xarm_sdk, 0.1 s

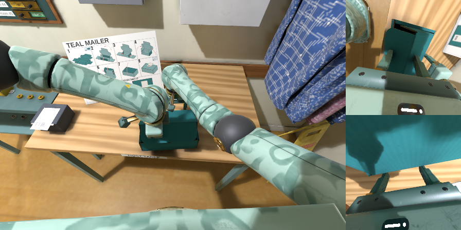R 556 -34 876, 8 -2 -100, -2 100 -2, 80. L 412 41 958, 26 1 -96, 96 1 26, 56. Base. Camera 110 -3 1456, 58 -3 -82, -5 -100 0
right.set_servo_cartesian([555.9, -33.8, 876.4, -178.9, 4.7, -178.9])
right.set_gripper_position(619)
left.set_servo_cartesian([411.6, 41.2, 958.3, 164.7, -0.1, 90.8])
left.set_gripper_position(434)
base.move(0.0, 0.0, 0.0)

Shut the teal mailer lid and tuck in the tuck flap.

right.set_servo_cartesian([556.3, -34.0, 876.3, -178.9, 4.7, -178.9])
left.set_servo_cartesian([417.3, 40.9, 950.3, 156.2, -0.1, 90.8])
left.set_gripper_position(403)
base.move(0.1, 0.1, 0.0)
